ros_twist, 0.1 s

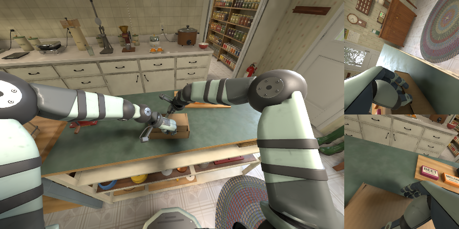R 591 -17 86, -12 51 -85, 91 -28 -29, 81, tips 13 -8 104, 18 86 105, 3 86 105, -10 88 102. L 471 -24 79, 25 -3 -97, 4 100 -2, 2, tips 11 -27 105, 18 -50 105, 4 -32 89, -9 -34 91. Base. Camera 135 -8 546, 71 -6 -71, -8 -100 0

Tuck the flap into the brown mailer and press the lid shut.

right_twist: {linear: {x: 0.005, y: 0.011, z: -0.020}, angular: {x: -0.15, y: -0.31, z: -0.26}}
right_gripper: {position: 0.065}
right_thumb: {thumb_x: 0.000, thumb_y: 0.000, thumb_z: 0.000}
right_index: {index_x: 0.000, index_y: 0.000, index_z: 0.000}
right_middle: {middle_x: 0.000, middle_y: 0.000, middle_z: 0.000}
right_ring: {ring_x: 0.000, ring_y: 0.000, ring_z: 0.000}
left_twist: {linear: {x: -0.086, y: 0.062, z: 0.056}, angular: {x: 0.00, y: 0.00, z: 0.00}}
left_gripper: {position: 0.000}
left_thumb: {thumb_x: 0.000, thumb_y: 0.000, thumb_z: 0.000}
left_index: {index_x: 0.000, index_y: 0.000, index_z: 0.000}
left_middle: {middle_x: 0.000, middle_y: 0.000, middle_z: 0.000}
left_ring: {ring_x: 0.000, ring_y: 0.000, ring_z: 0.000}
cmd_vel: {linear: {x: 0.000, y: 0.000}, angular: {z: 0.00}}
